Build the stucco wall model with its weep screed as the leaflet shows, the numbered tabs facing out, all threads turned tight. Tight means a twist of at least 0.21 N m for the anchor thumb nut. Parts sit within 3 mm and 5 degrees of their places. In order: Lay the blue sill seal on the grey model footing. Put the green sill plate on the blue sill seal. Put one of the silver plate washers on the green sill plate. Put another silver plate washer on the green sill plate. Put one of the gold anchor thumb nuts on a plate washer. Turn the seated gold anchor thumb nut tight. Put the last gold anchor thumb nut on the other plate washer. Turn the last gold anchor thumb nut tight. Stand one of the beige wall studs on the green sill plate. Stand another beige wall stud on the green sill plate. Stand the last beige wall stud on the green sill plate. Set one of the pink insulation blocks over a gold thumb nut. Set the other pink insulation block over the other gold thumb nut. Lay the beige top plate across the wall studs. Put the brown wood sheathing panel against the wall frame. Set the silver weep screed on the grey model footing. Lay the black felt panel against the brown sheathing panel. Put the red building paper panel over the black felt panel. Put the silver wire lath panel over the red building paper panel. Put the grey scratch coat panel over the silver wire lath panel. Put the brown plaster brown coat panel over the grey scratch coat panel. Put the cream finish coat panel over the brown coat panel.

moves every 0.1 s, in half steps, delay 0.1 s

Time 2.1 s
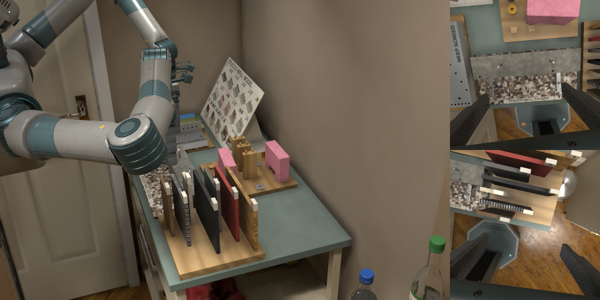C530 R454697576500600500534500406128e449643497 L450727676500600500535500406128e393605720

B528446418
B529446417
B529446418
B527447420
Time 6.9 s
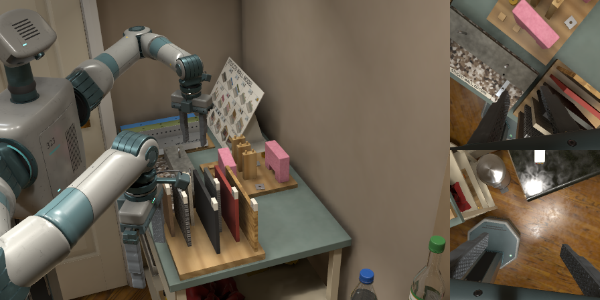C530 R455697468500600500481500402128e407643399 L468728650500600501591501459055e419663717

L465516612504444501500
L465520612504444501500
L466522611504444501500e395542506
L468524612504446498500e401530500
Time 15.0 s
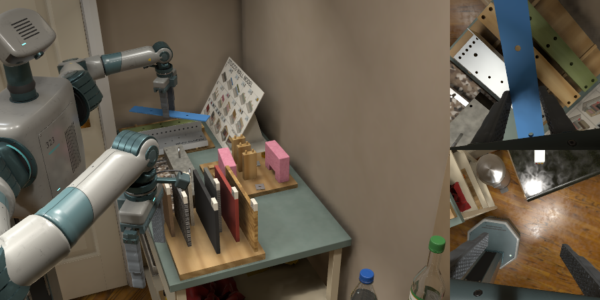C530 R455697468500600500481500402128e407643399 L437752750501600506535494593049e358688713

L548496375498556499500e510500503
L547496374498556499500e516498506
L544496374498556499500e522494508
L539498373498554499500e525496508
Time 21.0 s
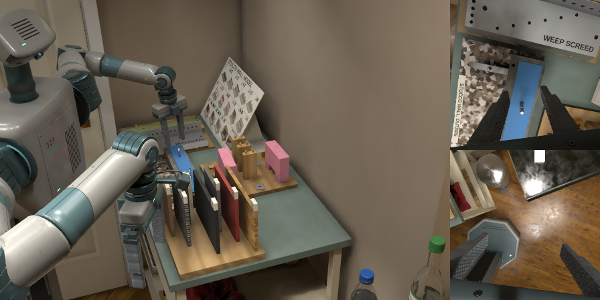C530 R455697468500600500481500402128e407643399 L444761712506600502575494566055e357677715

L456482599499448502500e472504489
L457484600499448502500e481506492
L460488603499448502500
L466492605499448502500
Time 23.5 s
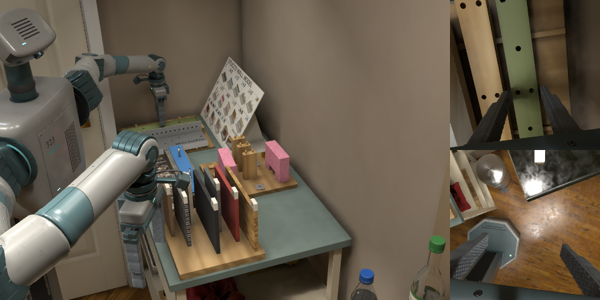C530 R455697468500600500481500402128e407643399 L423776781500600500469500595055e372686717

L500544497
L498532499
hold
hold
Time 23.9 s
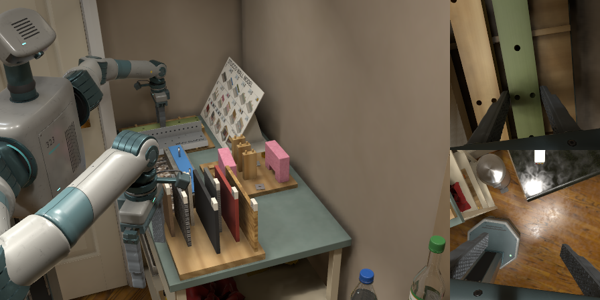C530 R455697468500600500481500402128e407643399 L423783781499600500469500595055e375688717

hold
L497498497
L497498497501500498460
L498498499501500498460
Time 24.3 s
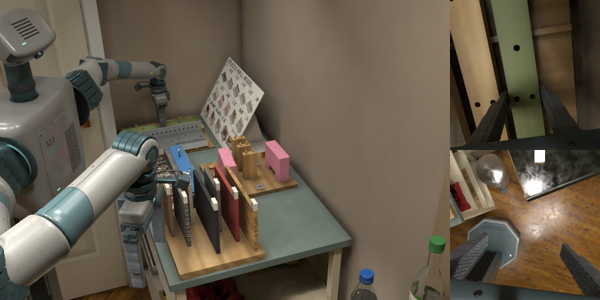C530 R455697468500600500481500402128e407643399 L423784781499600500469500595055e375689717

L498498499500500500460
L498498499500500500490
L498488499500500500490
L498472499500500500490
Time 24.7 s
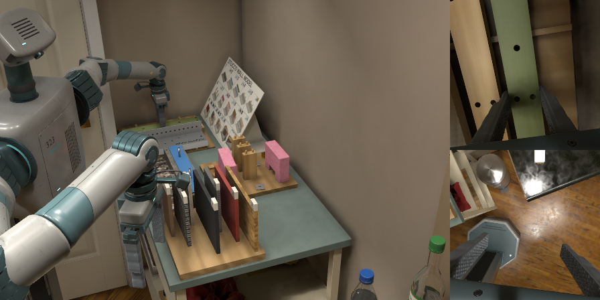C530 R455697468500600500481500402128e407643399 L423784781500600500469500595050e375689717

L498440499e480476502
L500404497500504500500e472464502
L505378488501512498500
L512368473500524500500
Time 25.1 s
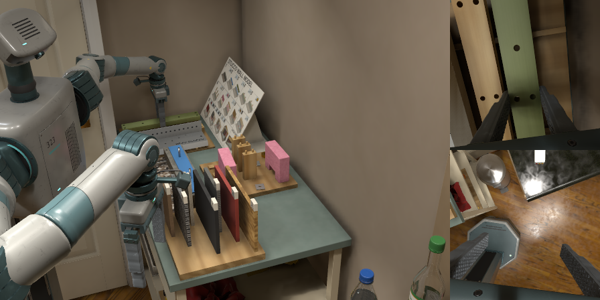C530 R455697468500600500481500402128e407643399 L423775781500600500470500595050e372686717

L520382452500534500500
L528408430500544500500e459466496
L534432408500550500500e458480493
L536450396500554500500e458488491
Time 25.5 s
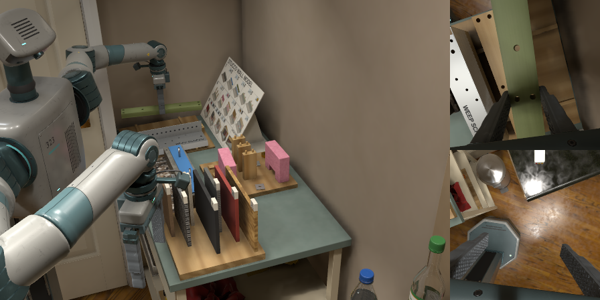C530 R455697468500600500481500402128e407643399 L427758774500600501488499599050e365678717

L535460388498554499500e461488490
L533468384497554500500e468490491
L530472381497554500500e472492492
L531474380497554500500e483490496
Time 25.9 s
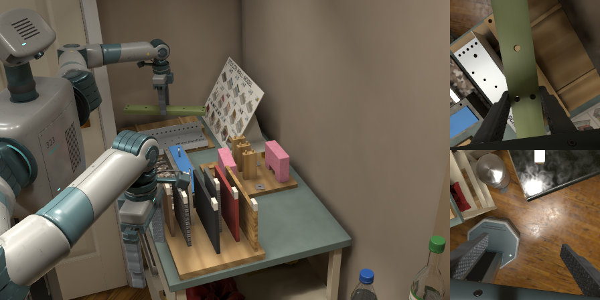C530 R455697468500600500481500402128e407643399 L432752758500600501516499599050e359676716

L529478380497554500500e487492497
L530480378497554500500e491494498
L530482378498554499500e496496499
L527484379498556499500e500498500
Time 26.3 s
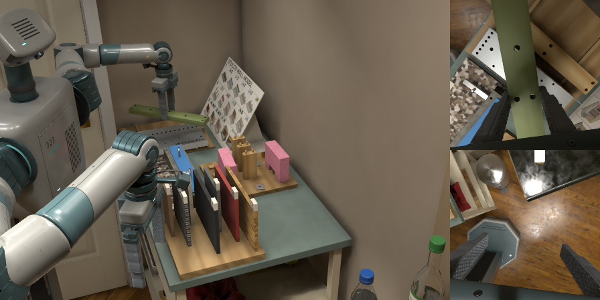C530 R455697468500600500481500402128e407643399 L437749740500600501544499590050e356675715

L524488379498556499500e506494502
L523496378497554500500e512496505
L523504378499554502500e522494508
L527512379499554502500e535496511
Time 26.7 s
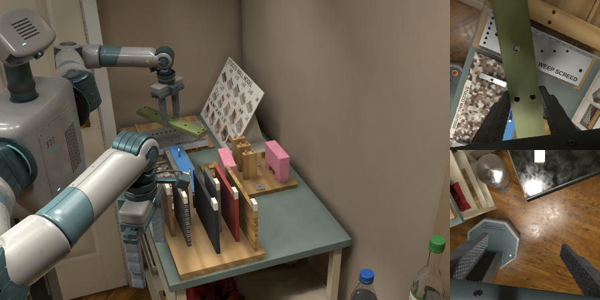C530 R455697468500600500481500402128e407643399 L441748721500600501568499573050e356674715

L530516381500554500500e544494513
L534520382498554499500e555494515
L541522380498552499500e569498517
L545524376497548500500e588494520
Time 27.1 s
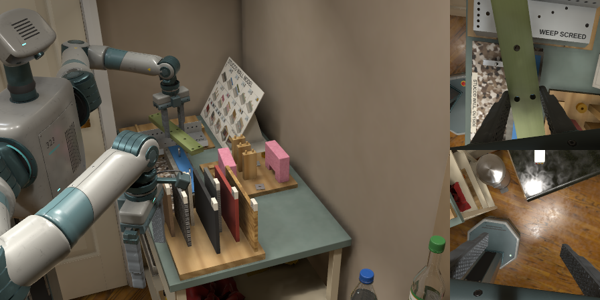C530 R455697468500600500481500402128e407643399 L446751703500600501586499551050e362673717

L547524380497540500500e597492519
L540522395498526499500e596490513
L529522422498516499500e573492510
L515524452e549498505
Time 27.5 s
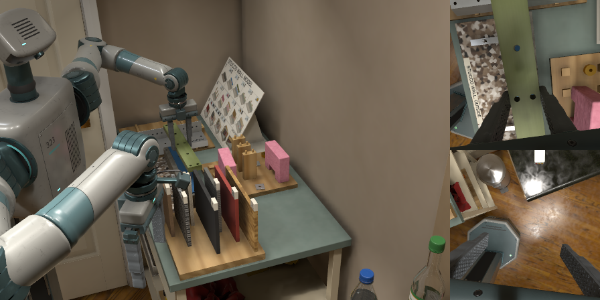C530 R455697468500600500481500402128e407643399 L454755686500600501595500532050e376672720

L504524477
hold
hold
hold
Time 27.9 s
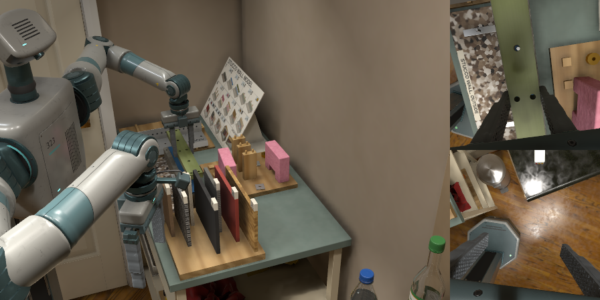C530 R455697468500600500481500402128e407643399 L455759682500600500595500530050e381672720

hold
hold
L498502499
L498508499
L498516499
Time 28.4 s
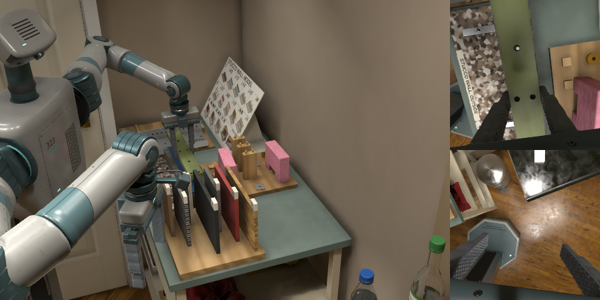C530 R455697468500600500481500402128e407643399 L455759682501600500595499530050e382672720

L498524499
L498530499502500501500
L498534499
L498526499
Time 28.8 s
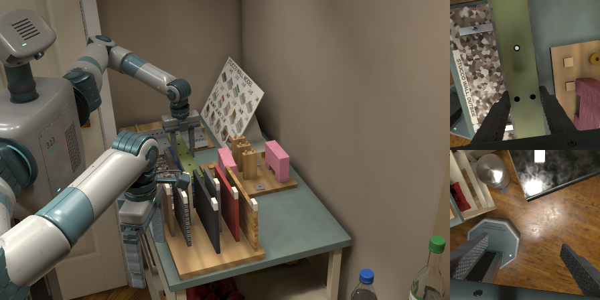C530 R455697468500600500481500402128e407643399 L455763682500600500595500530050e383671720

hold
L498504499
hold
hold
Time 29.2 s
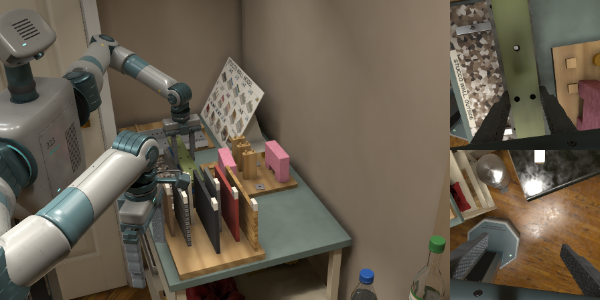C530 R455697468500600500481500402128e407643399 L455766682500600501595500530050e385671721

hold
L497508500
L496518499
L496528499e510504501
L496530499
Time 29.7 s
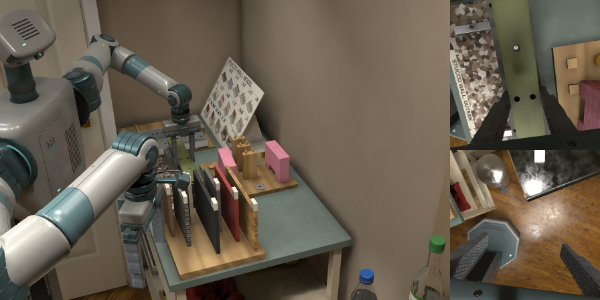C530 R455697468500600500481500402128e407643399 L455768682500600501595500530050e386671721

L497522500
hold
hold
hold
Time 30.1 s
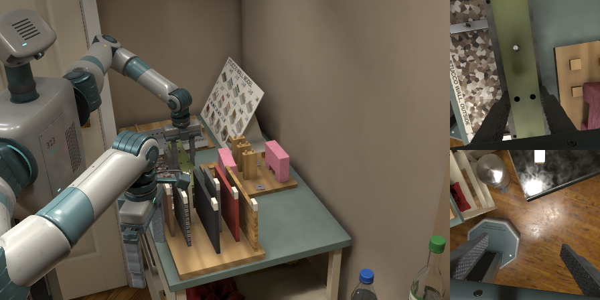C530 R455697468500600500481500402128e407643399 L455772682500600500595500530050e387671721

L498500499500500500510
hold
hold
hold
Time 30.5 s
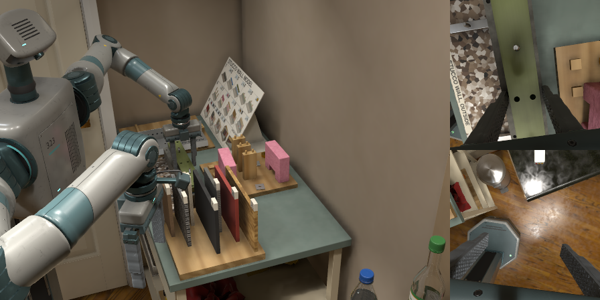C530 R455697468500600500481500402128e407643399 L455772682500600500595500530060e387671721

L497496500
L497482500
L498462499
L500428500
L503398503500500500484e470502498
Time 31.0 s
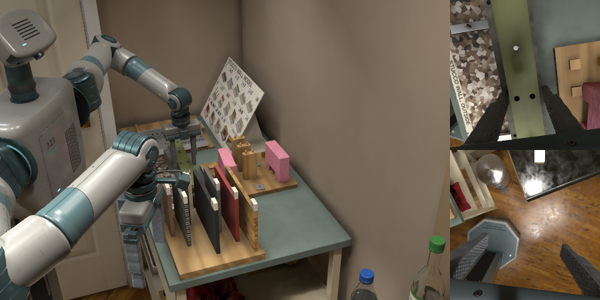C530 R455697468500600500481500402128e407643399 L455770682500600500595500530060e386671721

L512374510500502500500e473506498
L526366522500504500500e491506498
L550384537500506500500
L575408551500506500500
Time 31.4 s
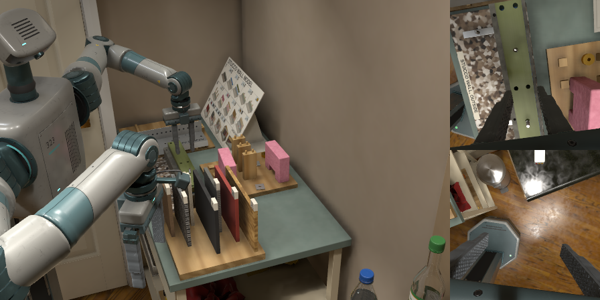C530 R455697468500600500481500402128e407643399 L457754683500600500595500530044e382672720

L604436557502508501500
L624454555502508501500
L636464544500508500500
L643470532500508500500
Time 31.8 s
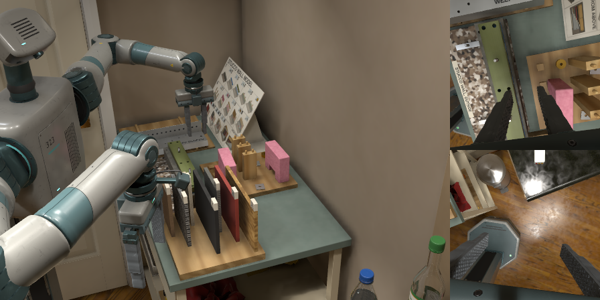C530 R455697468500600500481500402128e407643399 L471742691500600500597500526044e391669721

L647476525501508498500
L646486519501508498500
L645506521503508497500
L641526523503508497500
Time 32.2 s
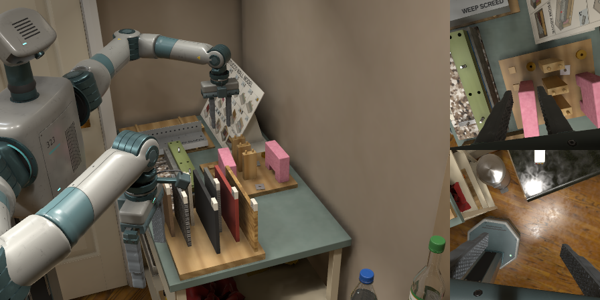C530 R455697468500600500481500402128e407643399 L493738696499600500598501522044e411665719

L623560526503508497500
Re503500503 L600590525501508498500e607498460
L568618521501508498500
L545634518501508498500
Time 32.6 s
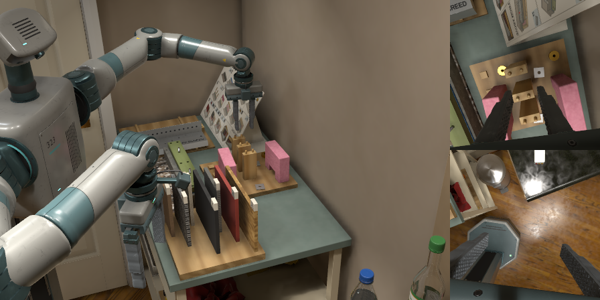C530 R455697468500600500481500402128e407643399 L513745699499600500598501518044e430663713

L525642514503506497500
L512640508
L502616504
L499588502
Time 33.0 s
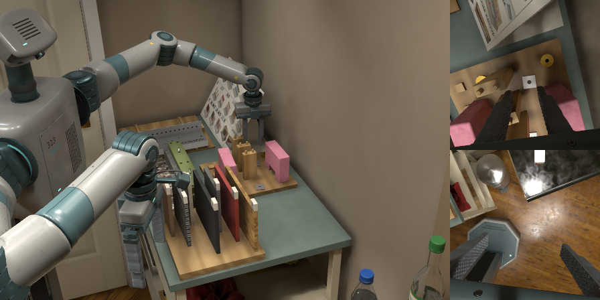C530 R455697468500600500481500402128e407643399 L520766702499600500599501514044e441667708

L497550500
hold
hold
hold
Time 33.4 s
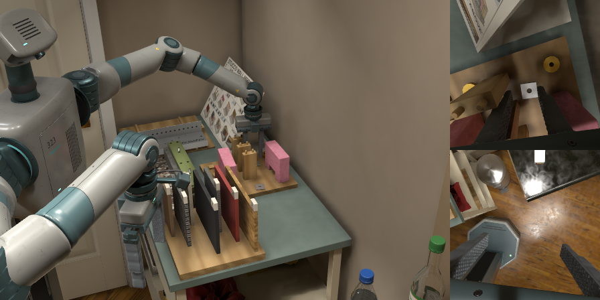C530 R455697468500600500481500402128e407643399 L520777702500600501599500514044e444670706

hold
L505510497500502500500
L510522495
L512534495
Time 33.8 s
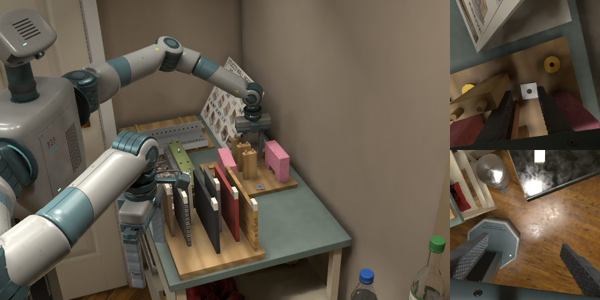C530 R455697468500600500481500402128e407643399 L520778702500600501599500514044e444671706

L510538495
L505528497
hold
hold
